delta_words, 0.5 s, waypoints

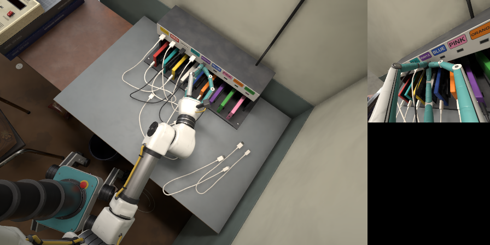R 123 695 426, 28 10 96, 42 88 -21, 3, tips 0 -10 198, 5 3 197, -7 4 198. Base. Camera 841, 8 95 31, 100 -8 0

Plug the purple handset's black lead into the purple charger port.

R right 3 away 3 close 3t499512496i490494496m514488493 B500500500
